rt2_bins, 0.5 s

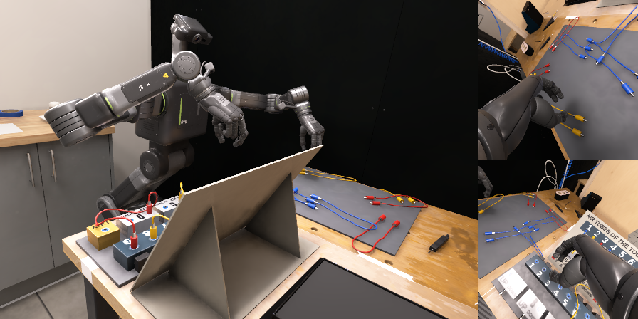R 431 -274 1088, -4 25 -97, 98 18 1, 28, tips 15 25 124, 23 68 125, 6 68 125, -10 40 66, -21 39 60. L 549 171 986, 1 11 -99, -88 47 4, 28, tips 15 -25 124, 24 -68 126, 6 -68 125, -10 -40 66, -21 -39 60. Base. Camera 812 -956 1292, -43 85 -32, 88 47 8

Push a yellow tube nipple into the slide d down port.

0 128 128 128 128 128 128 178 128 128 128 128 128 128 128 128 128 128 128 128 128 128 128 124 156 121 118 130 56 181 128 128 128 128 128 128 128 128 128 128 128 128 128 128 128 128 128 128
